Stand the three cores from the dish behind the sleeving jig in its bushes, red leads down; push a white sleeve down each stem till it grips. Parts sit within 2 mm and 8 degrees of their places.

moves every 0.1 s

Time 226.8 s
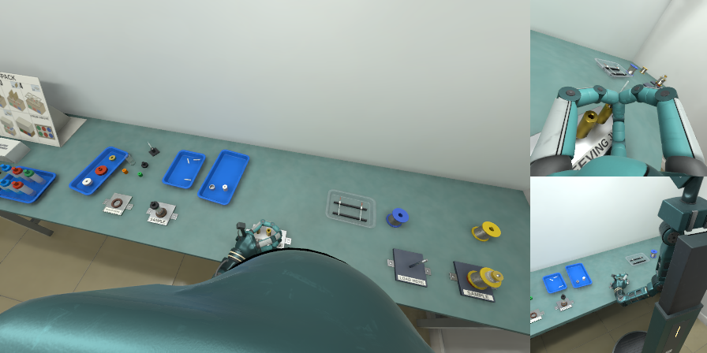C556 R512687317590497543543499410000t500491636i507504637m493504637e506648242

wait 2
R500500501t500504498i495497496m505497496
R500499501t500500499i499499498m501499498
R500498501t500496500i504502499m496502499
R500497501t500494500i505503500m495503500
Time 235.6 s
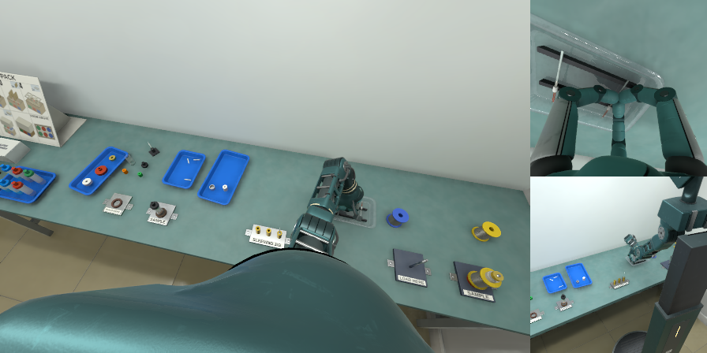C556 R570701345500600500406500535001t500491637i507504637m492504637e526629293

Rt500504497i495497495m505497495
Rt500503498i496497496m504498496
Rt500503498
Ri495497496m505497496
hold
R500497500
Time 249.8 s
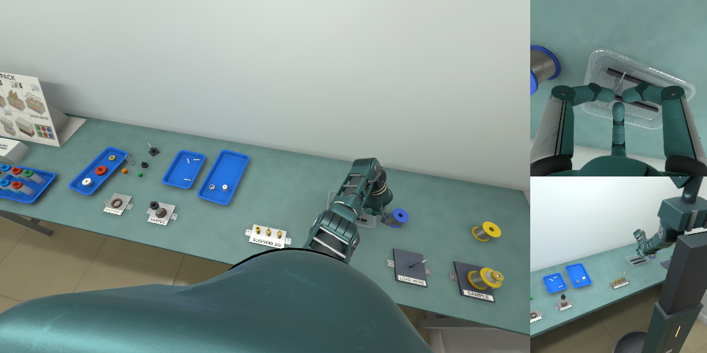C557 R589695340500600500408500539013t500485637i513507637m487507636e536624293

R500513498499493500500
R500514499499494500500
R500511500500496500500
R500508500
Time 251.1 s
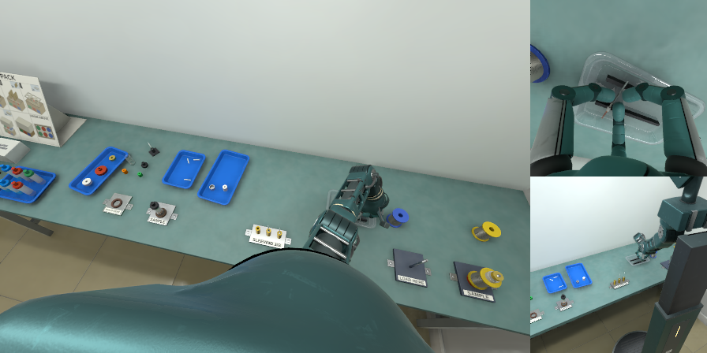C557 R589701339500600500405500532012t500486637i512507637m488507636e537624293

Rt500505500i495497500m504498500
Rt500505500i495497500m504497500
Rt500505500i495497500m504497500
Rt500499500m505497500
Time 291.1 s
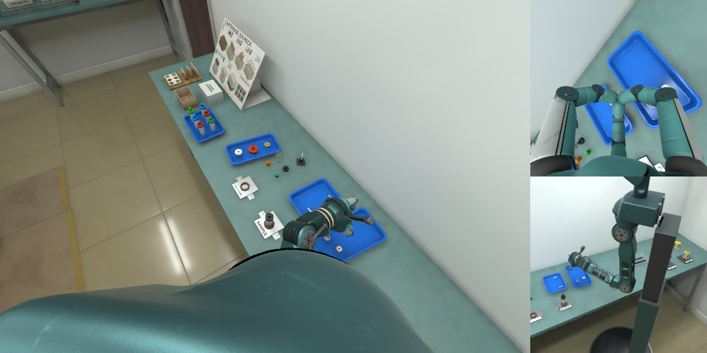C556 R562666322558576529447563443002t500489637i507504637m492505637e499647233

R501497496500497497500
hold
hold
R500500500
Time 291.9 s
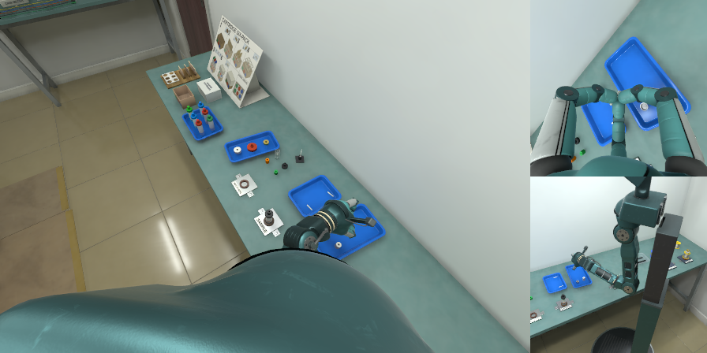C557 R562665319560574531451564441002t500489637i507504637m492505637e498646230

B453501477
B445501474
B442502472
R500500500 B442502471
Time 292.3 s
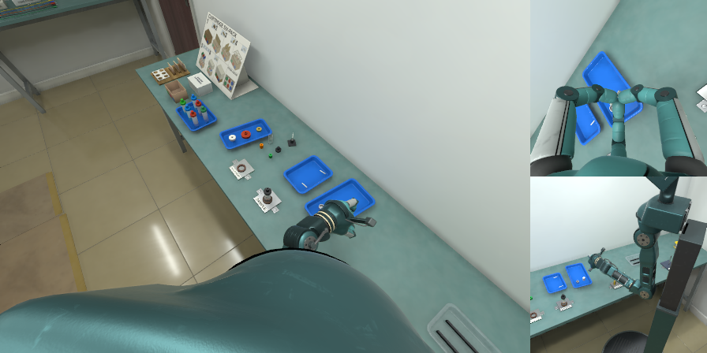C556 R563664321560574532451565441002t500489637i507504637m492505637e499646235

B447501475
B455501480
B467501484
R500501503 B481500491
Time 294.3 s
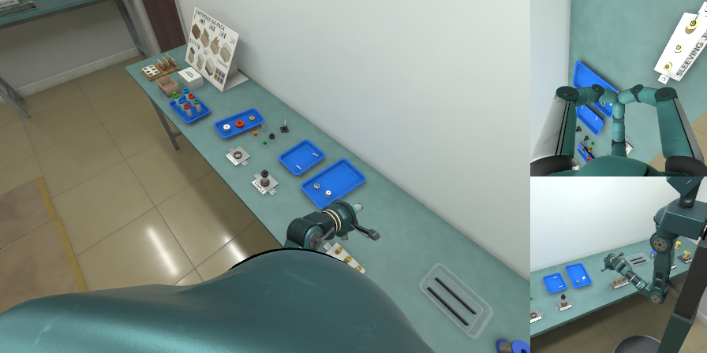C557 R559664319541584535422553465002t500489637i507504637m492505637e499647234

R495499498508509514500
R495498498507510514500
R495499498507510514500
R495499498508510514500
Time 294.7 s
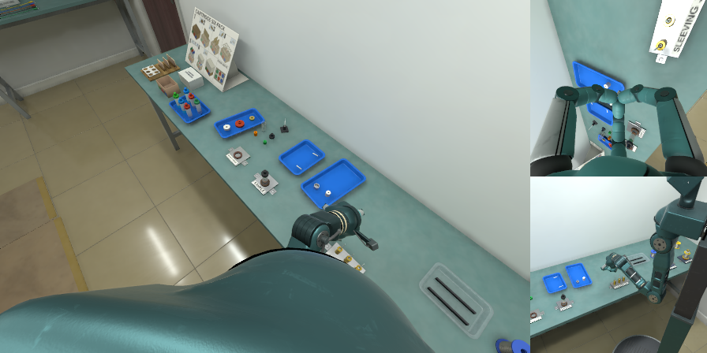C557 R557664318529587540409538483002t500489637i507504637m492505637e500647237

R495499498508509514500
R495499498508509514500
R495499498507510514500
R495499498507510514500
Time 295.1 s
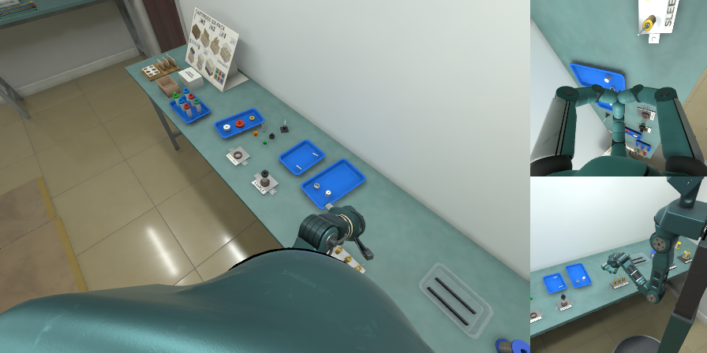C556 R554663318516587547402518500002t500489637i507504637m492505637e500647239

R496499498508509514500
R496499497508509514500
R496499497507509514500
R496499497507509514500
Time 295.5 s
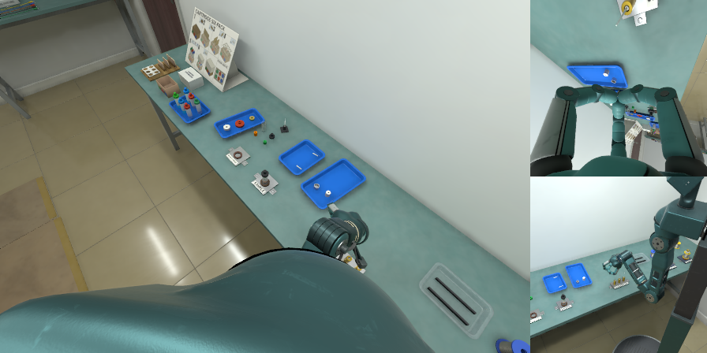C556 R552663317505583555401496515002t500489637i507504637m492505637e500647240

R496500497508509513500
R496500497508509514500
R496499497508509514500
R497499496507509514500
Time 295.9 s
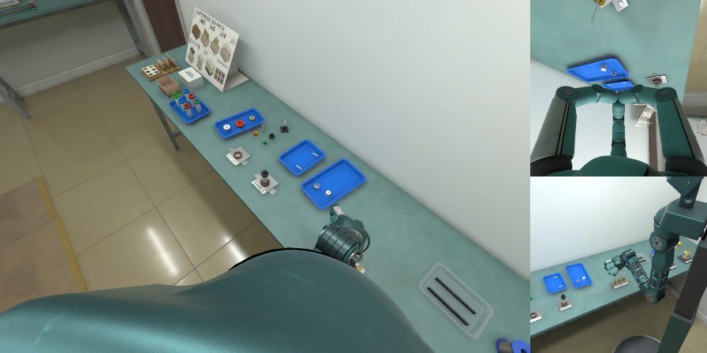C557 R550662316498577564406477525002t500489637i507504637m492505637e499647239

R497500496507509514500
R497499496508509514500
R498499496508509514500
R498499496508509514500
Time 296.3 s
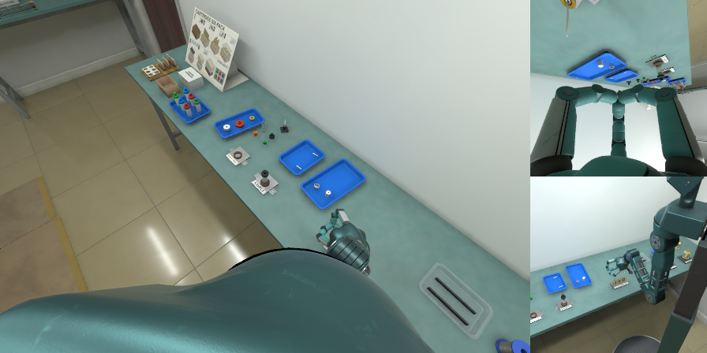C557 R549662314491566574419451534002t500489637i507504637m492505637e497647239

R498499496507509514500
R498499495507509515500
R499499495508509515500
R499499495508509514500
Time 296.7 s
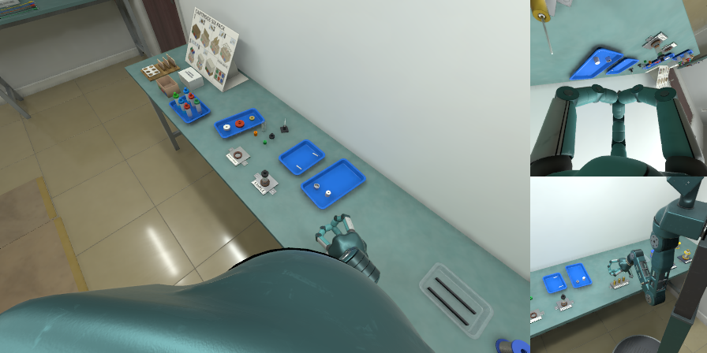C557 R548661313489555583438431537002t500489637i507504637m492505637e495647238

R499500495507508514500
R499500495507508514500
R500499495507509515500
R500500495507509515500
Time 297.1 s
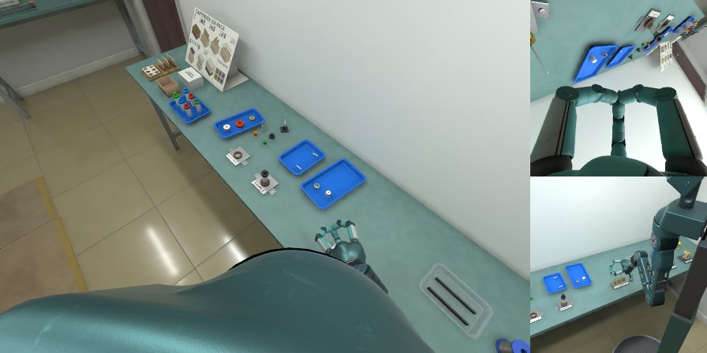C557 R548660311489543590459416536002t500489637i507504637m492505637e492647239

R500500495507508514500
R500501495507508513500
R500500497505505509500
hold
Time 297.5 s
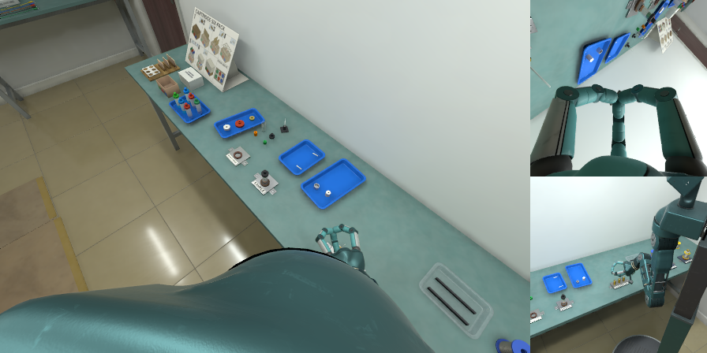C556 R548660309492534594476408531002t500489637i507504637m492505637e490646240

R500500500
hold
R500500500500501501500
R500500498503504506500
R501501495506507511500
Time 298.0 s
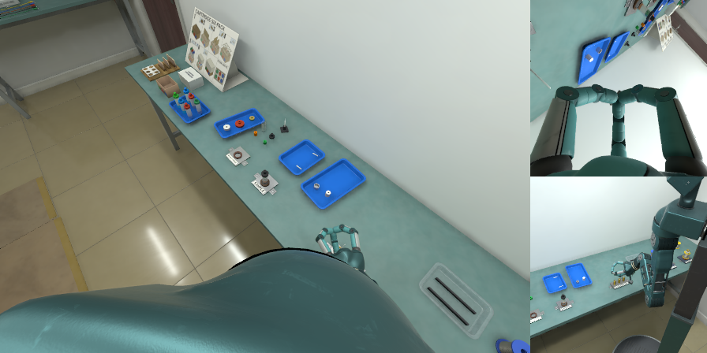C557 R548660309493532595481407530002t500489637i507504637m492505637e489646240

R501501494507508514500
R501501494507508515500
R502501494508508515500
R502501494508509515500
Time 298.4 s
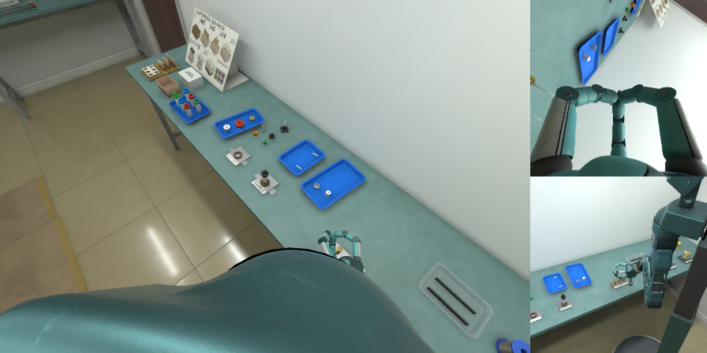C556 R548660307498522598502402522002t500489637i507504637m492505637e487646241

R502501494507509514500
R502501494508508514500
R503501494508508514500
R503501494508509514500
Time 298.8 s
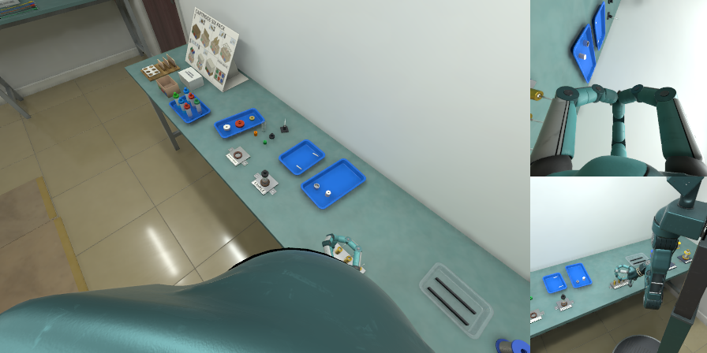C556 R550660304509509599528404507002t500489637i507504637m492505637e484645243

R503502493508509514500
R503502493508508515500
R504501494508508515500
R504501494508509514500
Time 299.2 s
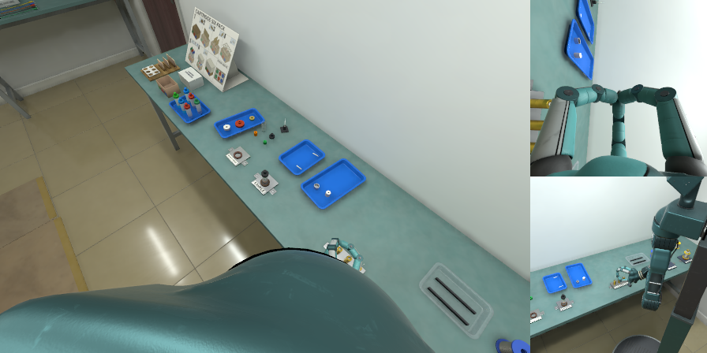C557 R552661301521501598548413490002t500489637i507504637m492505637e482645245

R503502494508509514500
R503502494508508514500
R504503494508508514500
R504503494508509514500
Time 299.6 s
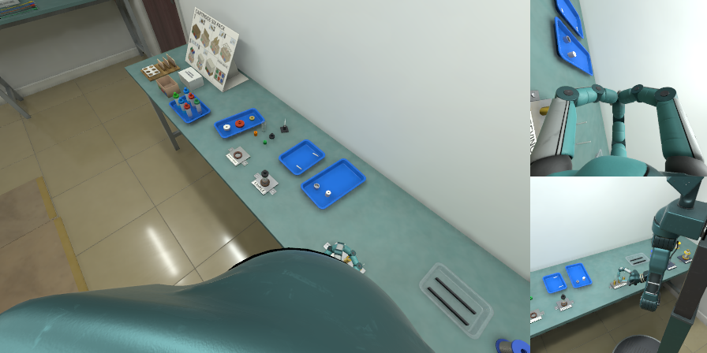C557 R554661298534495594563427473002t500489637i507504637m492505637e480644247

R504503494508509514500
R504503495508508515500
R505503496508508515500
R506504496508508514500
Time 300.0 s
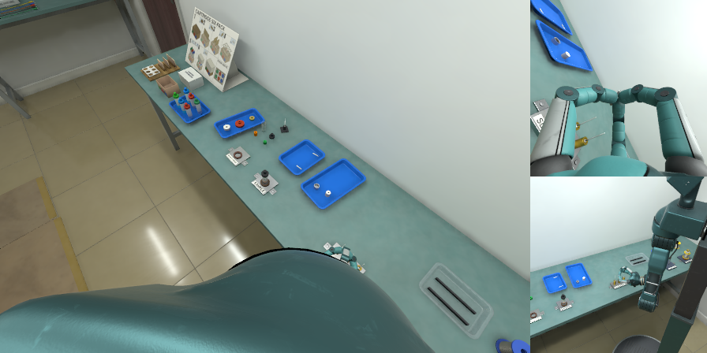C557 R556663295547493588573447457002t500489637i507504637m492505637e478644249

R506504496508508514500
R506504496509508514500
R507505497509508514500
R508506497508509514500
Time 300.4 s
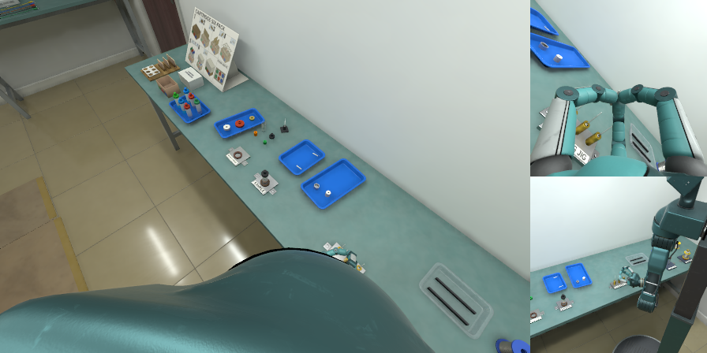C557 R559665294559493581576469442002t500489637i507504637m492505637e477643250

R508506498508509514500
R509507499508508514500
R513511503508507513500
R517516507507506512500
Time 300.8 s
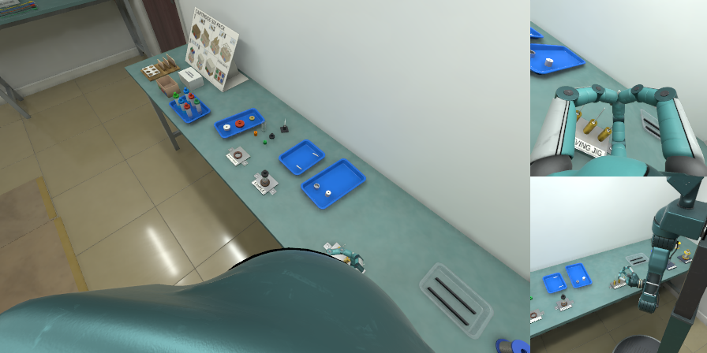C557 R564668293569498572572493431002t500489637i507504637m492505637e477643248

R516516509504504507500
R512513509
R506507506
hold
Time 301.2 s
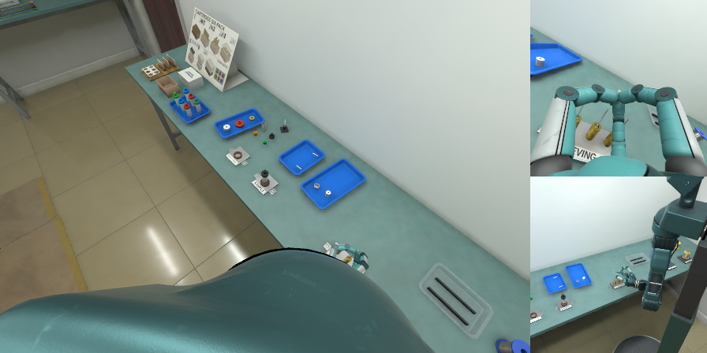C556 R569674297572500570570500428002t500489637i507504637m492505637e481645245

hold
hold
R500500500500500501500
hold
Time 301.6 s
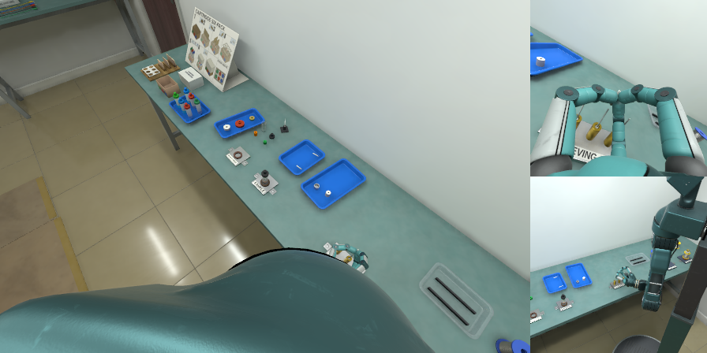C557 R569674297572500570570500428002t500489637i507504637m492505637e481645245

hold
R499501498501500499500
R497502497501500498500
R498503498
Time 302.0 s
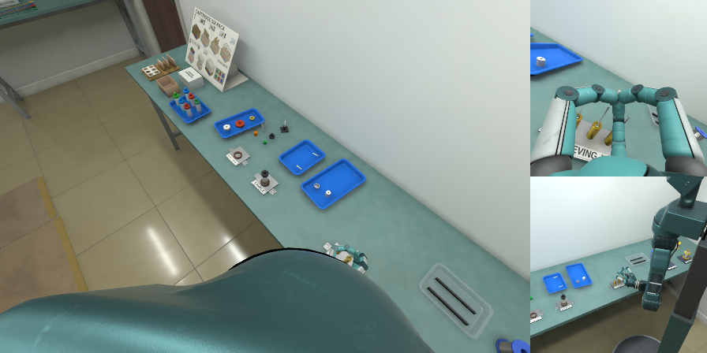C557 R569674296572498570570500428002t500489637i507504637m492505637e481645245

R499505500501500500500
R500505500
R500505500
hold
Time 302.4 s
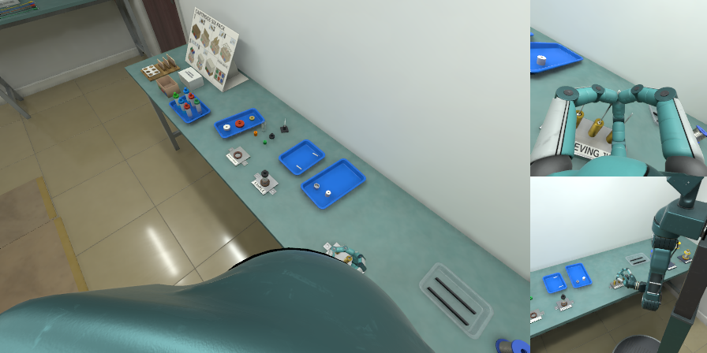C557 R568676296572498570570501428002t500489637i507504637m492505637e482645245

hold
hold
hold
hold
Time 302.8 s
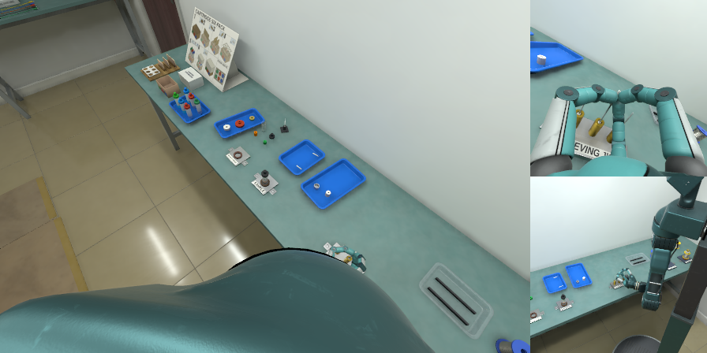C557 R568676296572498570570500428002t500489637i507504637m492505637e482645245

hold
hold
hold
hold
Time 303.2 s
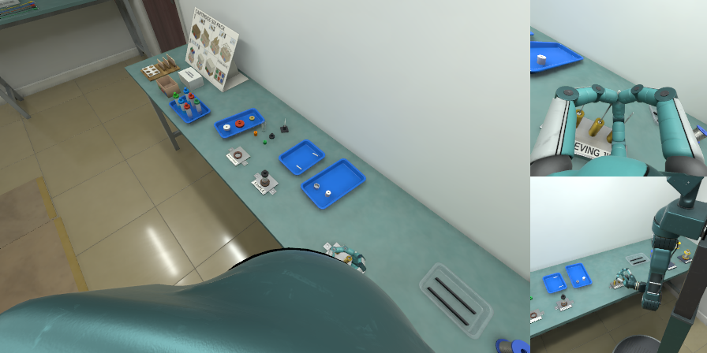C557 R568676296572498570570500428002t500489637i507504637m492505637e482645245

hold
hold
hold
hold
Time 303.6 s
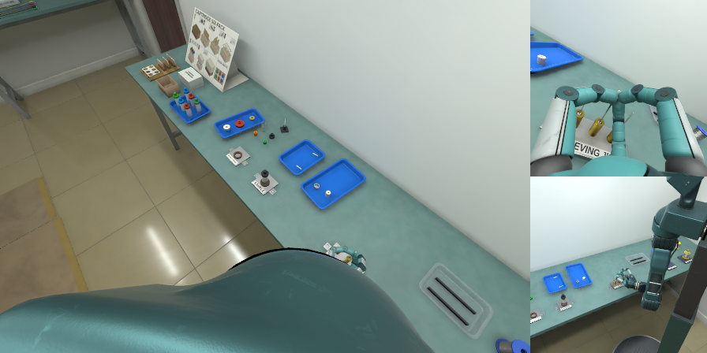C557 R568676296572498570570500428002t500489637i507504637m492505637e482645245

R500505500
R501509500
R501513500
R501516500
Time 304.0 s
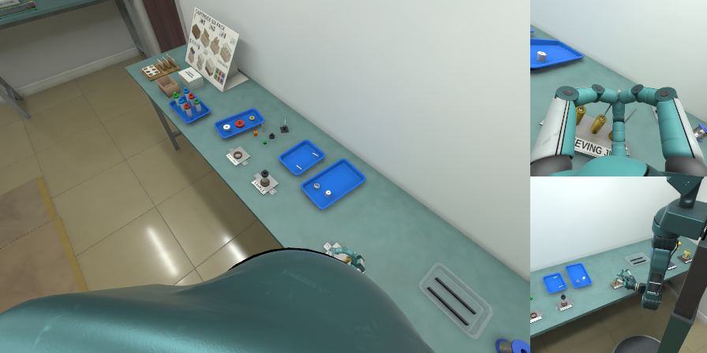C557 R569680296572498570570500428002t500489637i507504637m492505637e484645245

R500515500
R500513500
R500510500
R500507500
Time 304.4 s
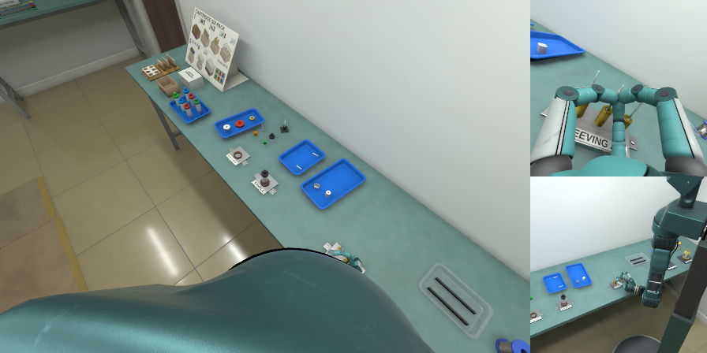C557 R569685296572498570570500428002t500489637i507504637m492505637e488646245

hold
hold
R499500500
R499499500
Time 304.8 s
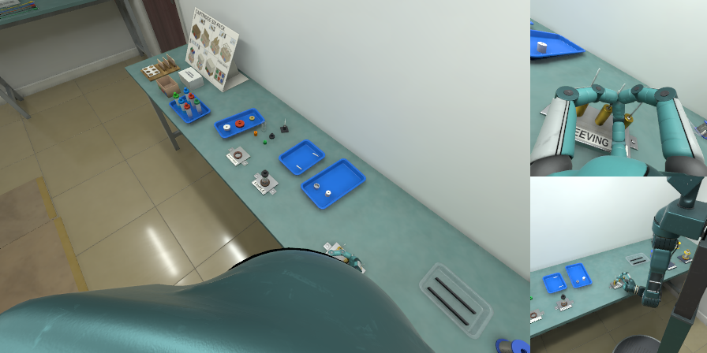C556 R569686296572497570570500428002t500489637i507504637m492505637e488646245

R499497500
R499496500
hold
hold
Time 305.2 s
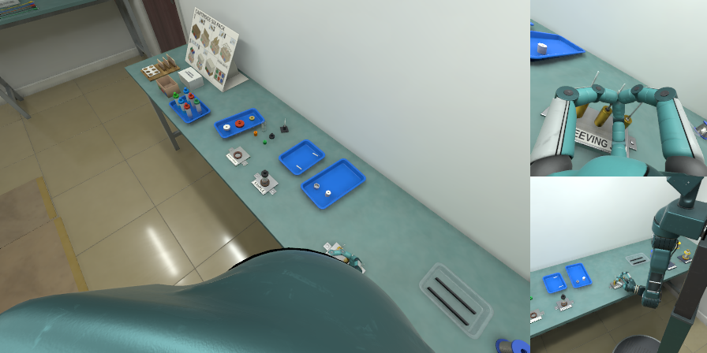C556 R569685296572498570570500428002t500489637i507504637m492505637e487646245

hold
hold
Rt500506497i494496495m506497495
Rt500507496i493496494m507496494
hold
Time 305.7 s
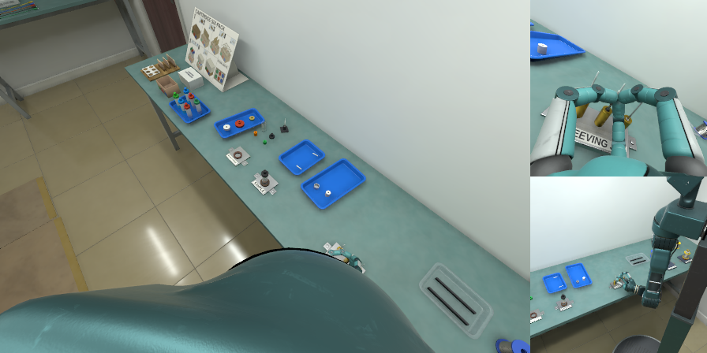C556 R569685296572498570570500428002t500489637i507504637m492505637e487646245

Rt500508496i492495493m508495493
hold
Rt500509495i490494492m509495492
Rt500509494i490494491m510494491
R500502500
R500504500t500510494i489493490m511493490
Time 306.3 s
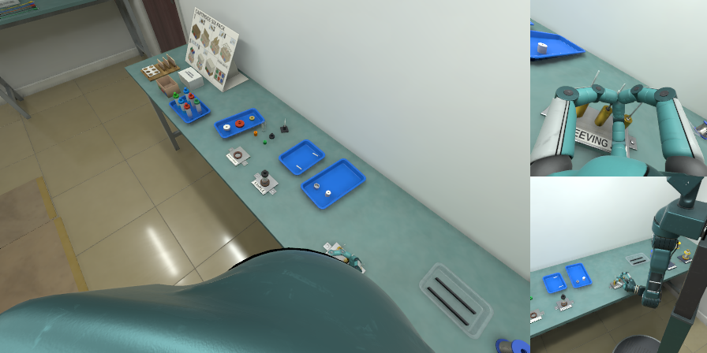C556 R569686296572498570570500428002t500489637i507504637m492505637e488646245

R500503500t500511493i488493489m512493489
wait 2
Rt500510494i489494490m510494490
Rt500504496i496498494m505497494
Rt500499499i503502498m498501498
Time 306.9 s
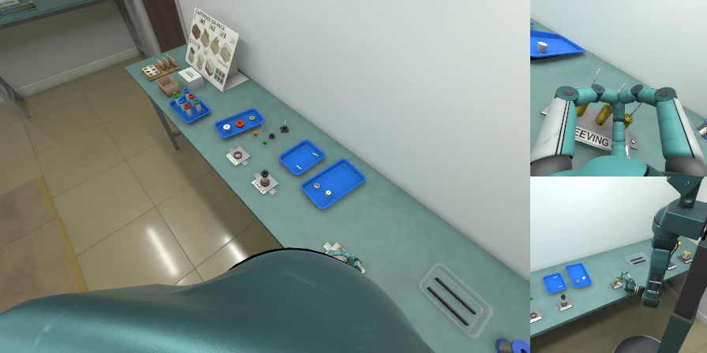C556 R569686296572498570570500428002t500489637i507504637m492504637e488646245

Rt500496500i506503499m495503499
Ri506504500m494503500
Rt500497501
Ri502501500
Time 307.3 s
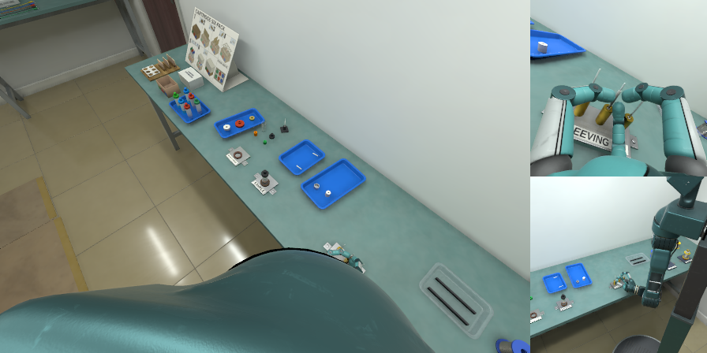C556 R569686296572498570570500428013t500485636i513507636m487507636e488646245

Rm500500501
Ri499500500m501500500
hold
hold
R494499494t500501500
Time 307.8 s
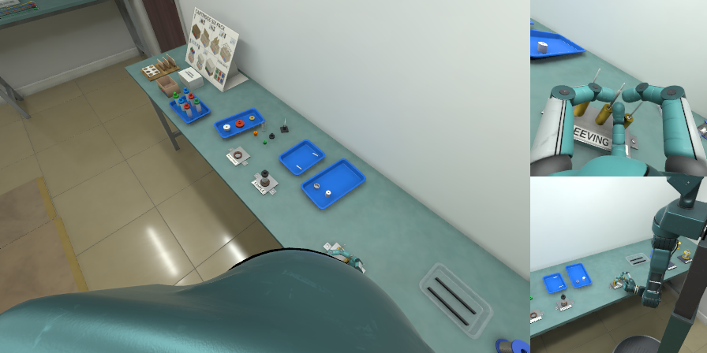C557 R569686296572498570570500428013t500485637i513507636m487507637e488646245

R489497489
R485492486499500502500
R484484486497499505500
R487471491495499509500
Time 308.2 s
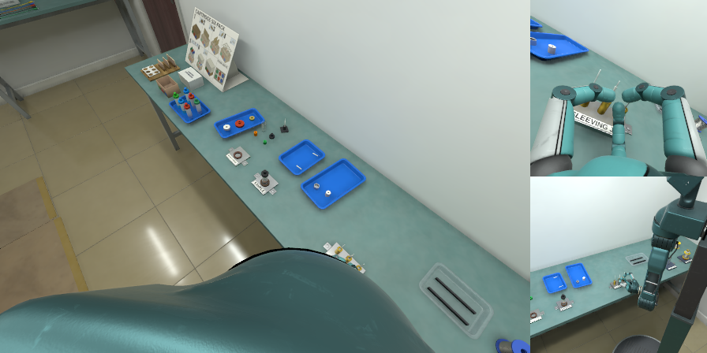C556 R562681290571504570570502429012t500486637i513507636m487507637e481644250

R493460497493499513500
R498458503492498516500
R502463508491497516500
R507470514491498516500
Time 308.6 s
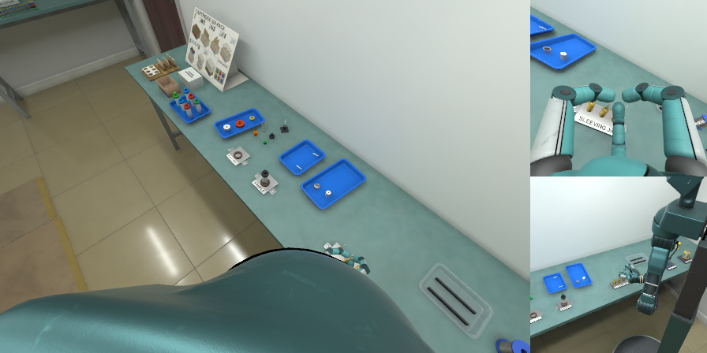C557 R562665292565530570571509430012t500486637i513507636m487507637e472641250

R510477521491499516500
R509485528491500516500
R507492534491501516500
R503497539491503515500
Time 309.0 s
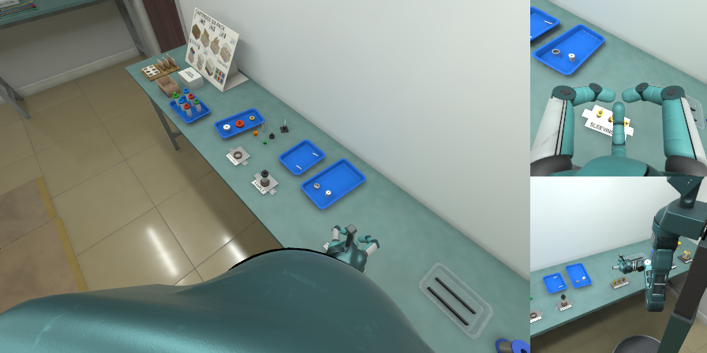C556 R565660305555554563568515428012t500486637i513507636m487507637e480644240

R498501542491505515500
R490505542491506514500
R485508540492507513500
R485507532494506510500
